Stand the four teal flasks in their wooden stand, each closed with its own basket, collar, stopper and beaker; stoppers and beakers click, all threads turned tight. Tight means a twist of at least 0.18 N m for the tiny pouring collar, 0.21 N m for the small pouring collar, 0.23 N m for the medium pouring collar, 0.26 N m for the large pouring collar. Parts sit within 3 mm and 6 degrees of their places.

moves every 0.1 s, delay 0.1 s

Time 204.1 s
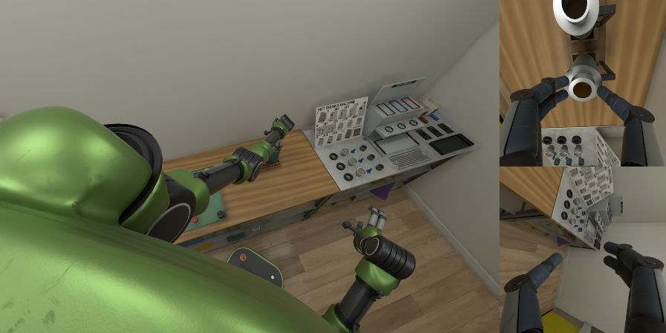C558 R608658289553545571527411536062t500460646i512539647m488539647e537655192 L542702415501600496490504599044t500531645i512470646m488470647e496626329 E531558

hold
Lm500498500
hold
L499497498
L497490497
L492483494
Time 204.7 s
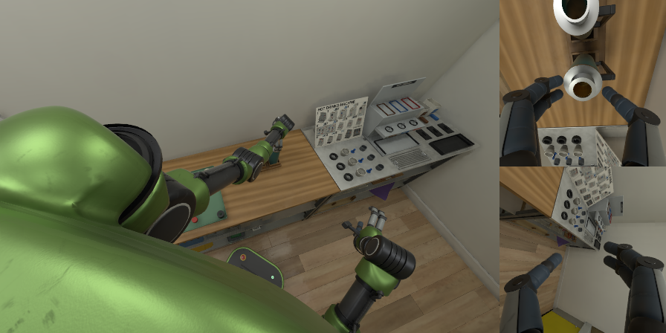C558 R608658289553545571527411536062t500460646i512539647m488539647e537655192 L542701415501600496490504599058t500538645i512463646m488463646e496626329 E531558

L478483485
L463489473500499500500
L447498462
L439505456500498500500
L434511453500498500500
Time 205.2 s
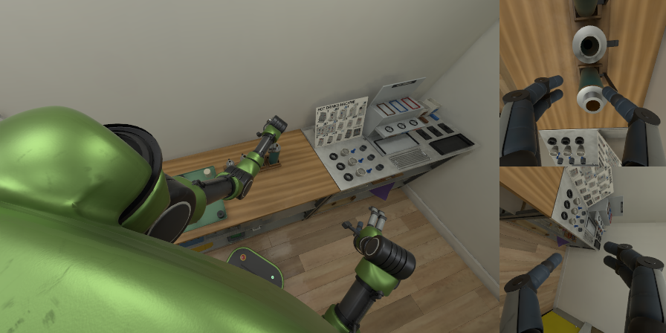C558 R608658289553545571527411536062t500460646i512539647m488539647e537655192 L525697404501600497489503599058t500538645i512463646m488463646e483643313 E531558

L434513452500497500500
L434515453500496501500
L434515453500495501500
L434515453500495501500
L434515453500494501500
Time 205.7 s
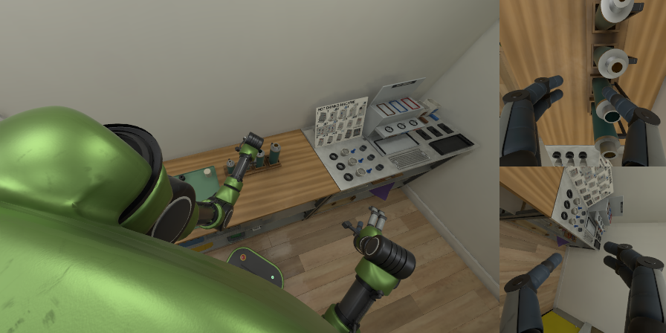C558 R608658289553545571527411536062t500460646i512539647m488539647e537655193 L500703386501600498484502599058t500538645i512463646m488463646e468654294 E531558

L434514453500492501500
L435514453500491501500
L435514454500490501500
L436515454500488501500
L435515454501486501500
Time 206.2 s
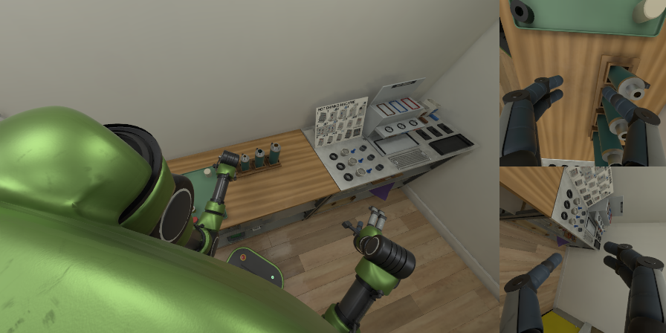C558 R608658289553545571527411536062t500460646i512539647m488539647e538655193 L471709367501600498472502596058t500538645i512463646m488463646e457658269 E531558

L435515453501485501500
L435515453500483501500
L435515453500481501500
L435516454500479501500
L436518454500478502500
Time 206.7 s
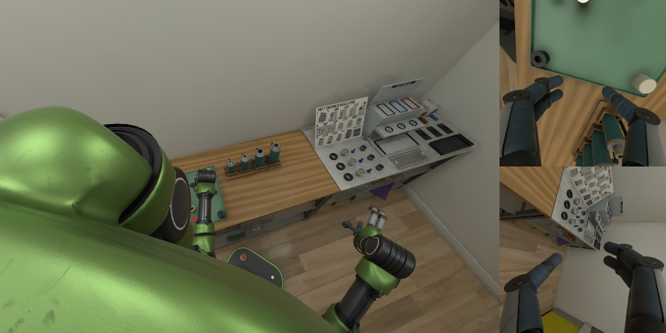C558 R608658289553545571527411536062t500460646i512539647m488539647e538655194 L442716348501600499449501586058t500538645i512463646m488463646e459656249 E531558

L438522456500477502500
L441527458500478502500
L453532467500482501500
L466534476500488501500
L481530487500494501500
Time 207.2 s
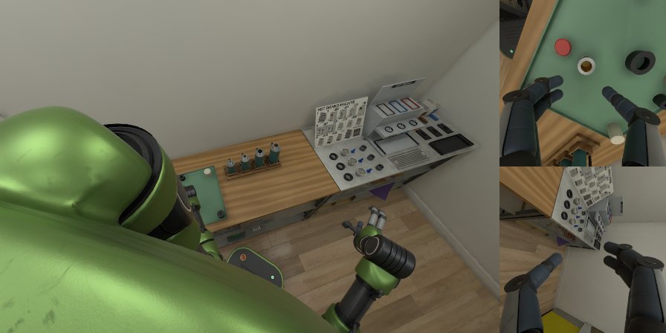C558 R608658289553545571527411536062t500460646i512539647m488539647e538655194 L417727331501600500425501566058t500538645i512463646m488463646e471654245 E531558

L491522494
L498513499
hold
L500502500
hold
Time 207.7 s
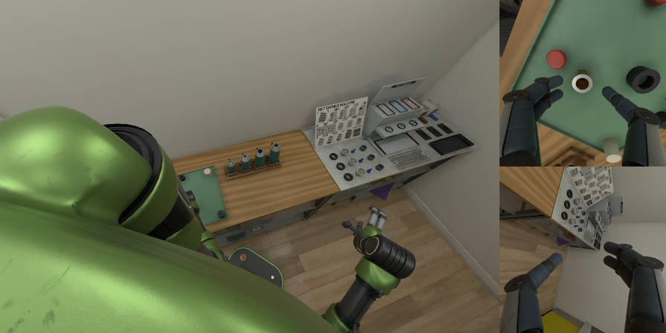C558 R608658289553545571527411536062t500460646i512539647m488539647e538655193 L414735328500600500423500564058t500538645i512463646m488463646e472654248 E531558

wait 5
L500500501
hold
hold
hold
L500505500499500498500t500496500i500504500m500504500
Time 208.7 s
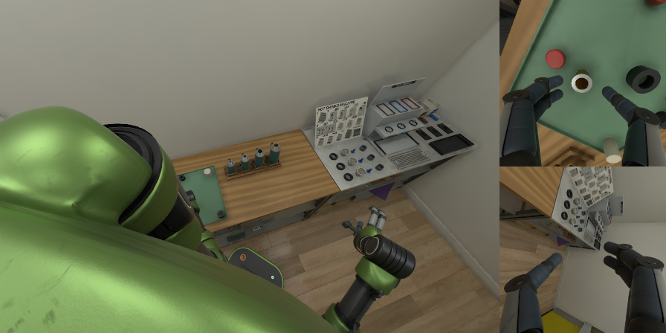C558 R608658289553545571527411536062t500460646i512539647m488539647e538655193 L414735329500600500423500564058t500538645i512463646m488463646e472654248 E531558

L500509501497500497500t500495500i500505500m500505500
L500512501t500495500
L500512500499500498500t500495500i500505500m500505500
L500510500500500499500t500495500i500505500m500505500
L499507499t500495500i500505500m500505500
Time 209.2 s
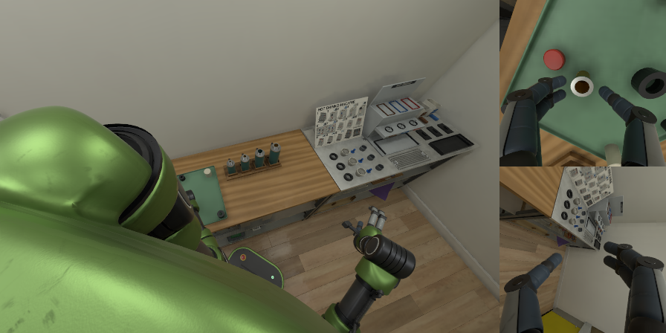C558 R608658289553545571527411536062t500460646i512539647m488539647e538655193 L414739329503600497423504563047t500532645i512469646m488468647e470655250 E531558

Lt500495500i500505500m500505500
L500501499t500495500i500505500m500505500
Lt500495500i500505500m500505500
Lt500495500i500505500m500505500
Lt500495500i500505500m500505500
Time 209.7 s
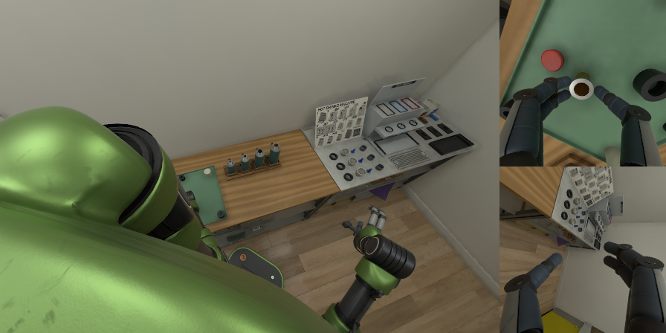C558 R608658289553545571527411536062t500460646i512539647m488539647e538655193 L414740329503600497423504563031t500524645i512476646m488476646e470655251 E531558

Lt500495500i500505500m500505500
Lt500501500i500499500m500505500
L500499499t500499500i500501500m500501500
L500493499t500495498i500504499m500502499
L501485501i500504499m500501499
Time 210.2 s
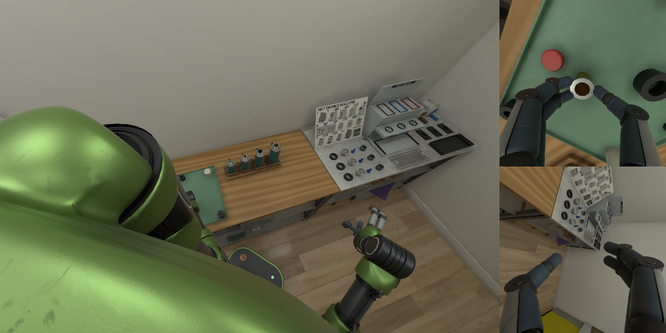C558 R608658289553545571527411536062t500460646i512539647m488539647e538655193 L414740329503600497423504563029t500524646i512477647m488479647e470655251 E531558

L510477508500501500500
L521471517500502500500t500496499
L535468528500505500500m500503499
L545467536500508500500
L553468542500509499500
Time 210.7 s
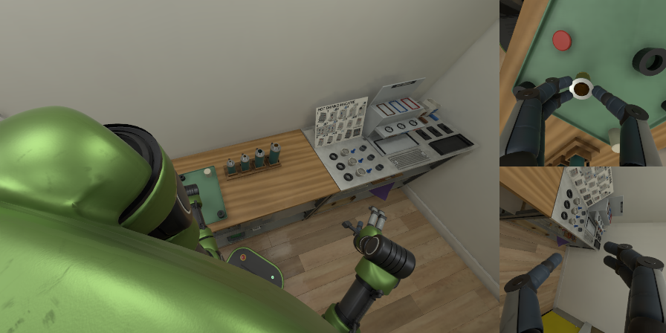C558 R608658289553545571527411536062t500460646i512539647m488539647e538655194 L422729335503600497425504566027t500522645i512477647m488479646e468655248 E531558

L556470545501509499500
L558471546501508499500
L559472546500507499500
L559472546500505499500
L559473546
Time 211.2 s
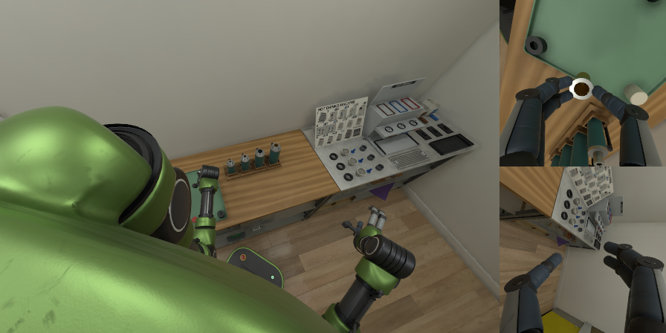C558 R608658289553545571527411536062t500460646i512539647m488539647e538655193 L450715356502600497434504575027t500522645i512477647m488479646e457657259 E531558

L559473546
L558472546
L558472546500499499500
L558472545500498499500
L558472545500497499500
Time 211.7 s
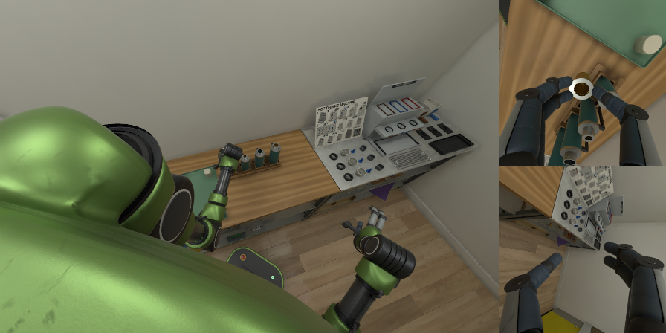C558 R608658289553545571527411536062t500460646i512539647m488539647e538655193 L473705374503600497434504575027t500522645i512477647m488479646e459658277 E531558

L558472545500496499500
L558472545500494499500
L558472545500493500500
L557474544500493500500
L555477543500493500500
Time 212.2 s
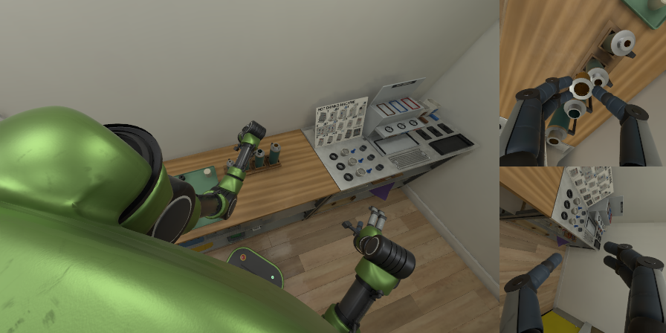C558 R608658289553545571527411536062t500460646i512539647m488539647e538655193 L499693394503600497429504570027t500522645i512477647m488479646e472651303 E531558

L548486537500493500500
L538494529500494500500
L523503517
L510508507501498499500
L502508501
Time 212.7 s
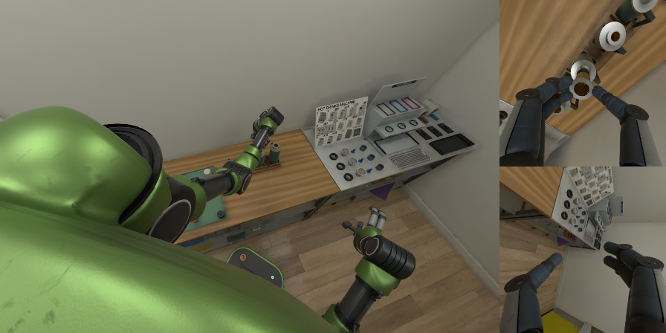C558 R608658289553545571527411536062t500460646i512539647m488539647e537655192 L516691407503600497423504563027t500522645i512477647m488479646e486636322 E531558

L500505499
hold
hold
hold
hold
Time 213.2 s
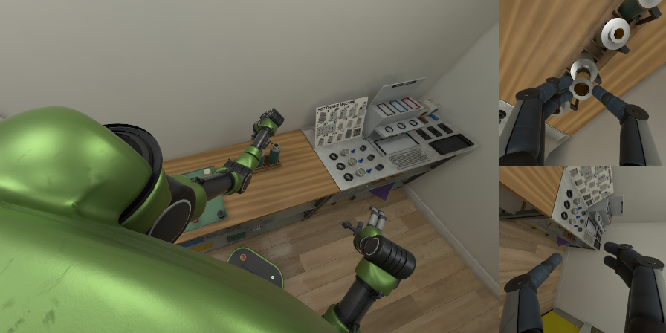C558 R608658289553545571527411536062t500460646i512539647m488539647e537655193 L517692408504600497423505563027t500522645i512477647m488479646e486637322 E531558

L499499499
hold
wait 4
L499499498
hold
hold
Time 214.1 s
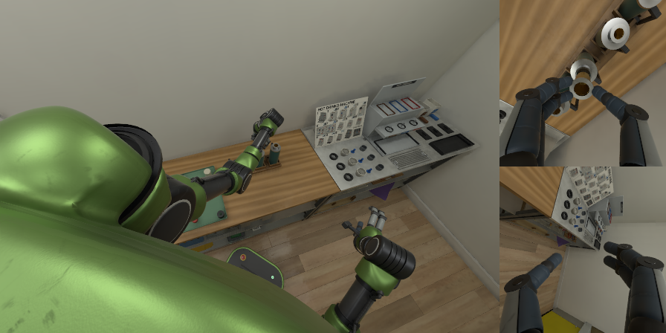C558 R608658289553545571527411536062t500460646i512539647m488539647e537655193 L516692408504600497423504563027t500522645i512477647m488479646e486637322 E531558

hold
L500499499
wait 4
L499502500499500501500
L499505500498500501500
L500508500
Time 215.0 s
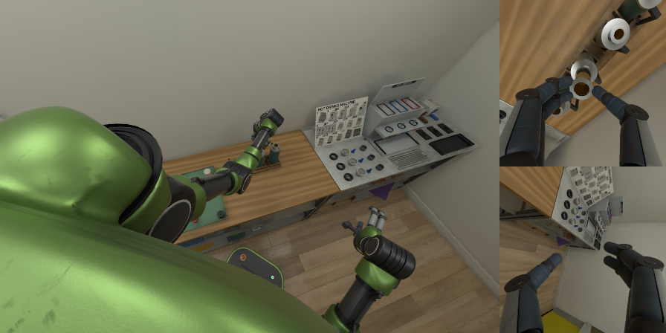C558 R608658289553545571527411536062t500460646i512539647m488539647e537655193 L517692408503600497423504563027t500522645i512477647m488479646e486637322 E531558

L500510499
L500511499
L499510499
L499506499
hold
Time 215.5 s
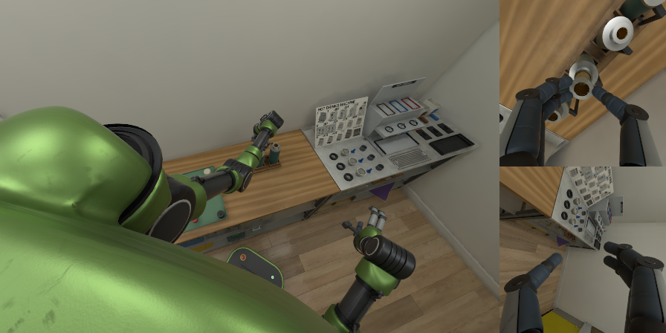C558 R608658289553545571527411536062t500460646i512539647m488539647e537655192 L517697408503600496423505563027t500522645i512477647m488479646e487635323 E531558

hold
hold
L500507499
L500514499
L500519499
L499518499
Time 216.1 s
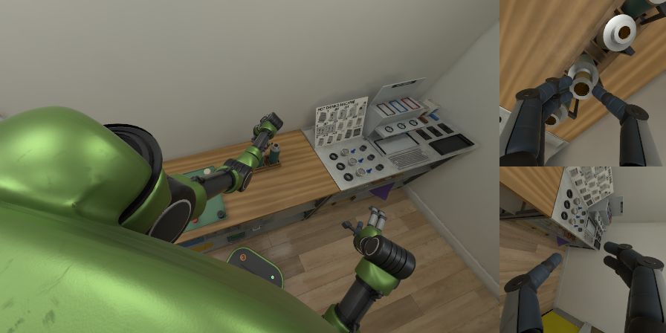C558 R608658289553545571527411536062t500460646i512539647m488539647e537655193 L517701408503600495423505563027t500522645i512477647m488479646e487635324 E531558

L499514499
L499509499
L500504499
hold
hold
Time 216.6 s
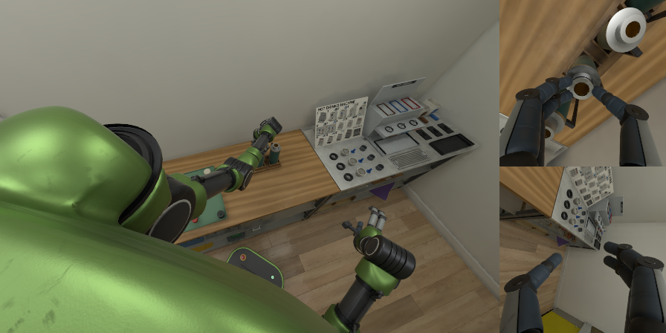C558 R608658289553545571527411536062t500460646i512539647m488539647e537655193 L517706408503600496423505563027t500522645i512477647m488479646e487634324 E531558

hold
L499500499t500498500i500502499m500501500
Lt500499500i500500501m500500501
Lt500502500i500498500m500498500
L500498499t500503500i500497500m500497500
L499490498t500504500i500496500m500496500
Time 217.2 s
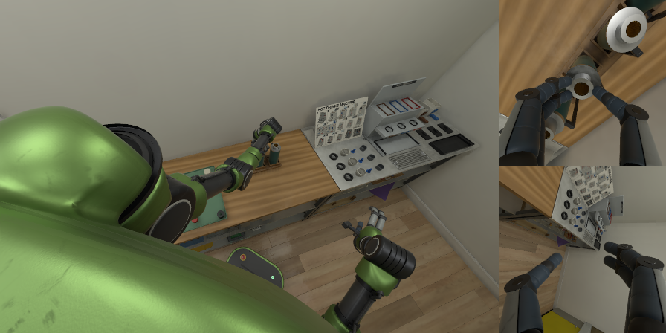C558 R608658289553545571527411536062t500460646i512539647m488539647e537655193 L516706408503600496423505563030t500524646i512475647m488477647e487634324 E531558

L496481498500501500500t500508500i500492500m500492500
L482475495t500515500i500485500m500484500
L465476492500501501500t500514500i500488500
L445487488
L433498485501500501500
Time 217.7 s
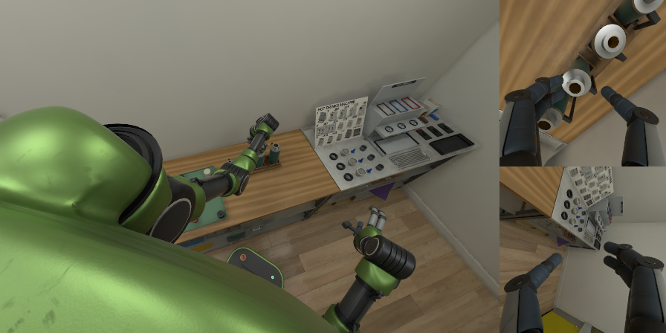C558 R608658289553545571527411536062t500460646i512539647m488539647e537655193 L507698406502600496423504564060t500539646i512462647m488462647e481641319 E531558

L426509484501499500500
L425514484501498500500
L425517484500497501500
L426518484500497501500
L426518484501497501500
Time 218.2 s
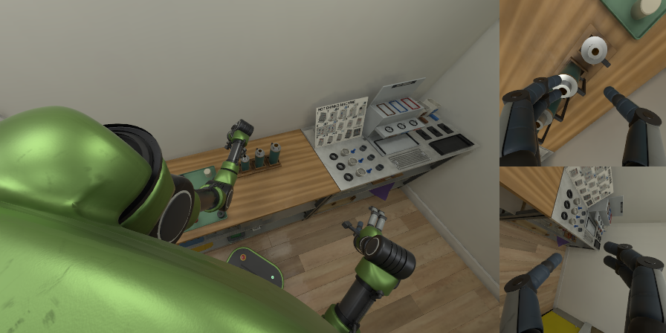C558 R608658289553545571527411536062t500460646i512539647m488539647e538655193 L475704400502600497421504562063t500541646i512461647m488461647e467650307 E531558

L426518484501497501500
L426518483501496501500
L426518484501495501500
L427519484501495501500
L427519484501495501500
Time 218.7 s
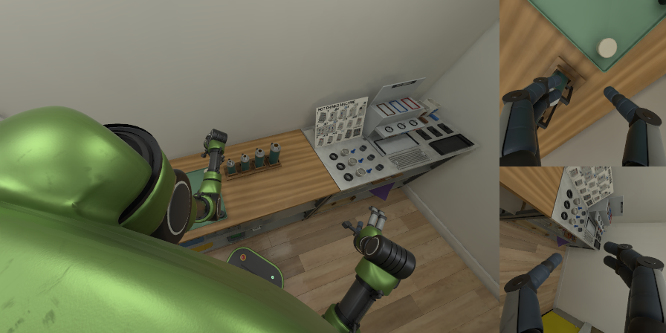C558 R608658289553545571527411536062t500460646i512539647m488539647e538655193 L442712394502600498418503557063t500541646i512461647m488461647e457654299 E531558

L427519483501495501500
L427518484501495502500
L427518484501496502500
L427519484501496501500
L428521484501496501500
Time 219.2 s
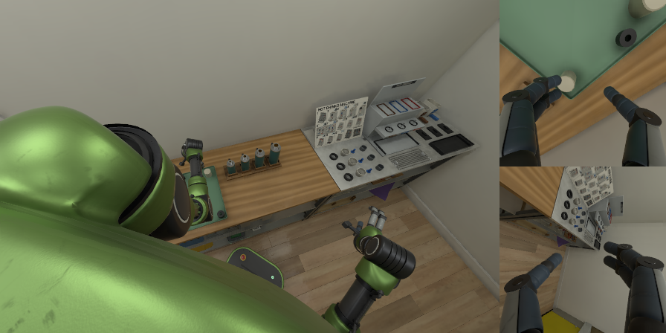C558 R608658289553545571527411536062t500460646i512539647m488539647e538655193 L410721388501600499414502551063t500541646i512461647m488461647e449654298 E531558

L432522485
L444523487501498501500
L458523490
L477520494501500501500
L490516497
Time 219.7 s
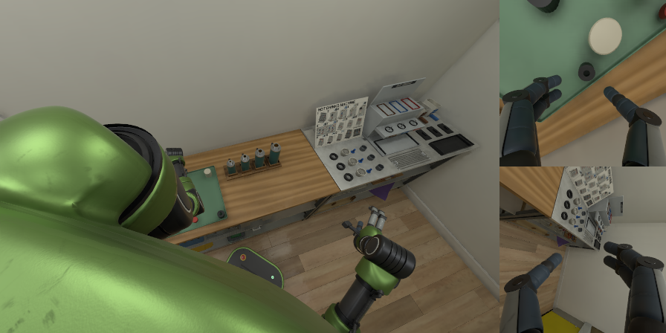C558 R609658289553545571527411536062t500460646i512539647m488539647e538655193 L388730384501600499413501549063t500541646i512461647m488461647e442651301 E531558

L498509498
L500504499
L501501499
hold
hold
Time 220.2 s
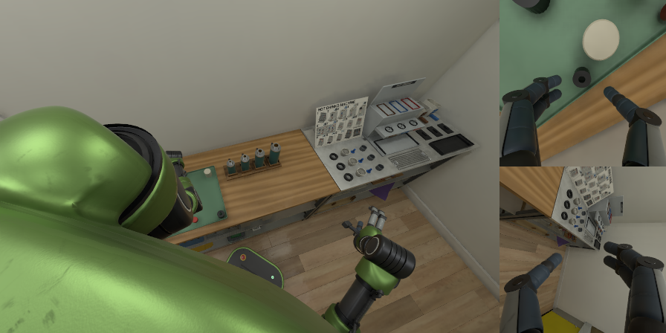C558 R608658289553545571527411536062t500460646i512539647m488539647e538655193 L386734384500600500413500549063t500541646i512461647m488461647e440650303 E531558

hold
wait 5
L501506498t500495500i500505500m500505500
L501514498
L501520498t500495500m500505500
L500521499t500495500i500506500m500505500
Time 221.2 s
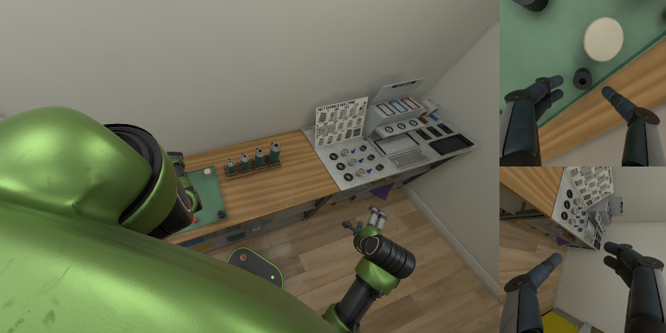C558 R608658289553545571527411536062t500460646i512539647m488539647e538655193 L387738384500600500413500549054t500536646i512465647m488465647e439650304 E531558

L500520499t500495500i500506500m500505500
L500518499t500495500i500506500m500505500
L501514498t500495500i500506499m500505500
L500509499t500495500i500506499m500505500
L501504499t500495500i500506500m500505500
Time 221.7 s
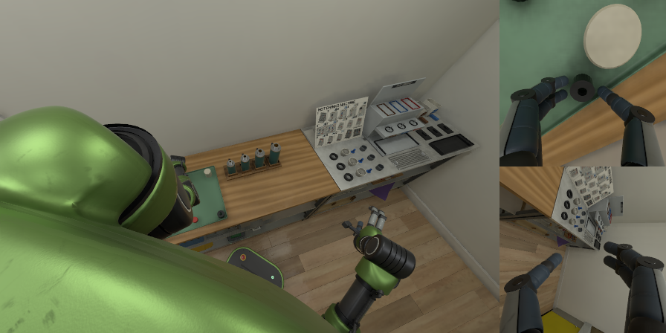C558 R608658289553545571527411536062t500460646i512539647m488539647e538655193 L387746384500600500413500549040t500529646i512473647m488471647e437647308 E531558

Lt500494500i500505500m500505500
Lt500494500i500505500m500505500
Lt500494500i500505500m500505500
Lt500499500i500501500m500505500
L500498498m500505500
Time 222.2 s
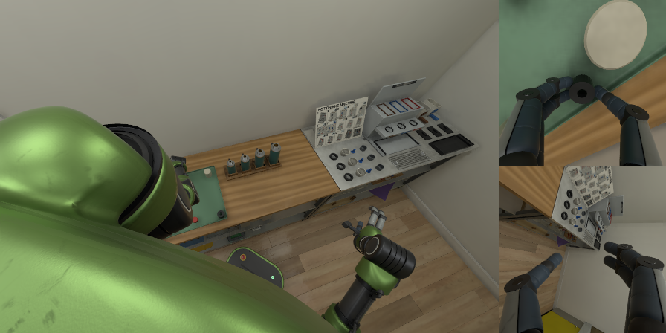C558 R608658289553545571527411536062t500460646i512539647m488539647e538655193 L387746384500600500413500549029t500524646i512477647m488478647e437647309 E531558

L500493498m500502500
L502485499500499500500t500492498i500506499m500503499
L511476500500498500500t500487496i500509498m500506498
L524470502500496500500t500490497i500507498m500504498
L540465504500495500500t500491497i500508498m500506498
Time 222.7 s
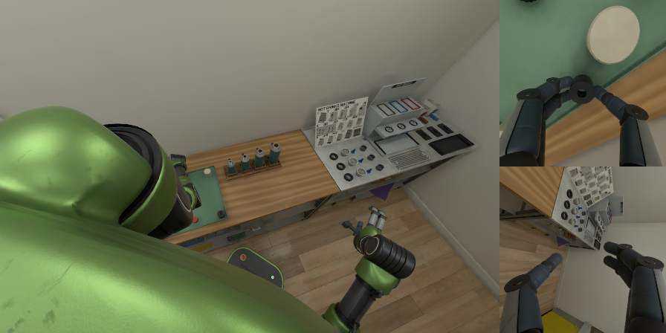C558 R609658289554545571527411536062t500460646i512539647m488539647e538655193 L389741384500600500412500548027t500522645i512478647m488479647e439649306 E531558

L554463506500495500500t500490497i500510497m500507498
L563464507500495500500t500488496i500511496m500509497
L567465508500495500500t500487496i500512496m500510497
L568467508500496500500t500485495i500513496m500511497
L569467508500497499500
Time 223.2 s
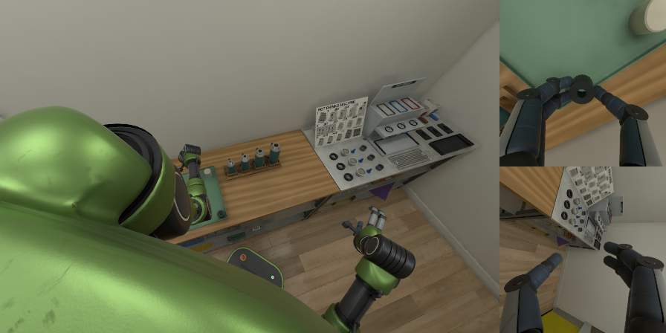C558 R608658289554545571527411536062t500460646i512539647m488539647e538655193 L416725387499600500408499540026t500522645i512478647m488480646e451654297 E531558

L569468509500497499500
L569468509499497499500i500514496
L569468509499497500500
L570468509499497500500
L570471509500497499500
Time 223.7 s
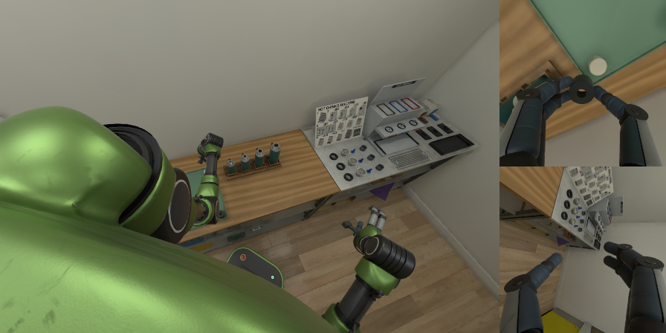C558 R608658289554545571527411536062t500460646i512539647m488539647e538655193 L443712390499600500407499537026t500522645i512478647m488480647e457654297 E531558

L567474509500497499500
L557483507
L546493505
L527503503500499499500
L513508501
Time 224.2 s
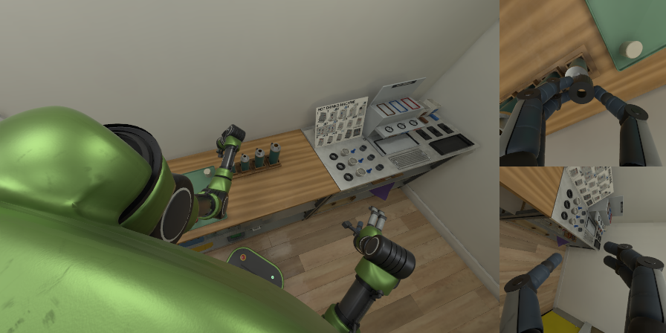C558 R608658289553545571527411536062t500460646i512539647m488539647e537655193 L469705393500600500406500534026t500522645i512478647m488480647e465652303 E531558

L503507500
L500505499
hold
hold
hold
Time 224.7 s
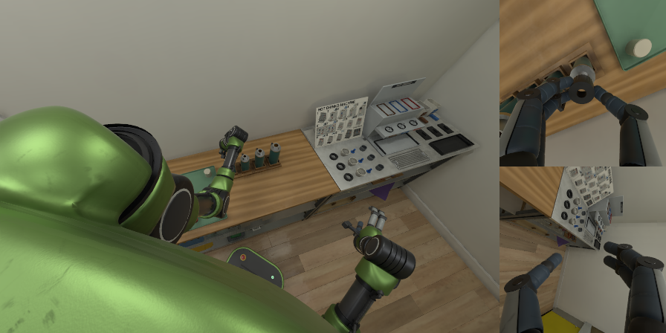C558 R608658289553545571527411536062t500460646i512539647m488539647e537655193 L470707394500600500406500533026t500522645i512478647m488480647e466651304 E531558

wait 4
L499500499
hold
hold
hold
L499502500499500499500
L499505500498500497500
L499507500
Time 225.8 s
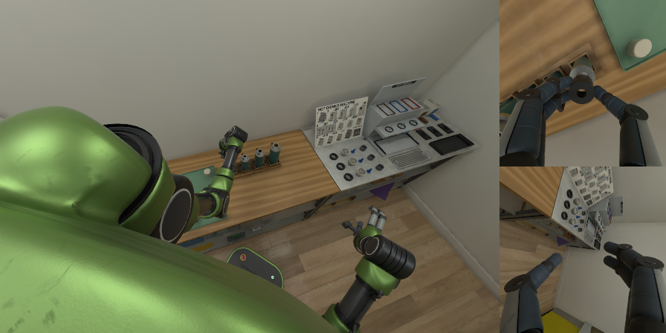C558 R608658289553545571527411536062t500460646i512539647m488539647e537655193 L470708394501600500406501533026t500522645i512478647m488480647e466651304 E531558

L499508500
L500509499
L500509499m500511496
L500508499
L500507498500503500500
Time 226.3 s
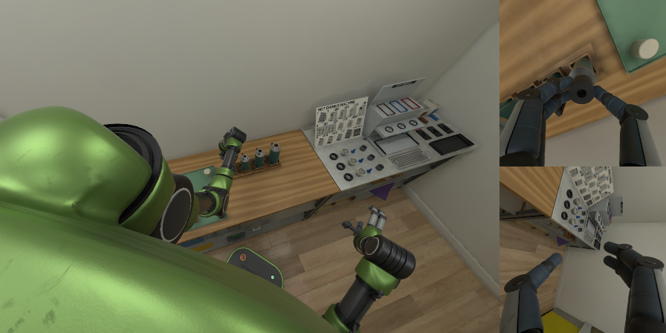C558 R608658289553545571527411536062t500460646i512539647m488539647e538655193 L470711394503600499406503533026t500522645i512478647m488480646e465651305 E531558

L500507499500521500500
L500507499500541500500
L500507498500556500500
L500502499501561500500
L500500498501563500500
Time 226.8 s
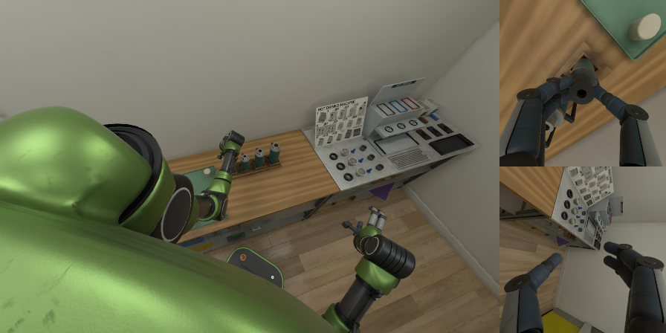C558 R608658289553545571527411536062t500460646i512539647m488539647e538655193 L470713394502600496431504573026t500522645i512478647m488480646e463654297 E531558

L500500498501560500500
L500500499501542500500
L500500500501522500500
hold
hold
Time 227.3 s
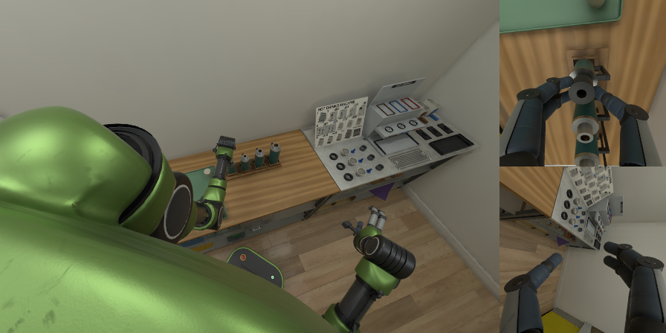C558 R608658289553545571527411536062t500460646i512539647m488539647e538655193 L470713395500600497489503599026t500522645i512478647m488480646e461655293 E531558

hold
Lt500489497i500511497m500508498
L499499498t500496499i500504499m500503499
L499497498t500501500i500499500m500499500
L499494499t500502500i500498500m500498500
L500487499t500503500i500497500m500497500
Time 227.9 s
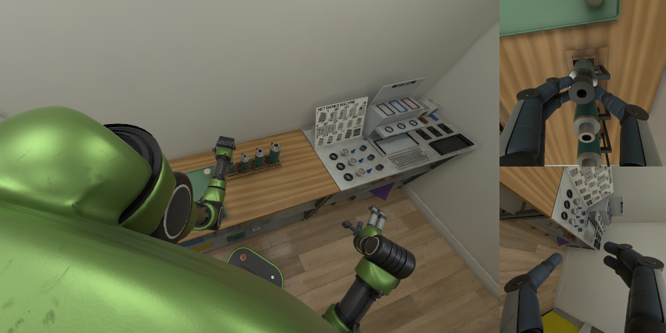C558 R608658289553545571527411536062t500460646i512539647m488539647e538655193 L470713394500600497490503599028t500523645i512477647m488479646e461655293 E531558

L498479497500499500500t500504500i500496500m500496500
L487478487500494500500t500512500i500489500m500488500
L474483474500489500500t500519500i500482499m500480500
L460492461500483501500t500518500i500483499m500481500
L452500452501479501500
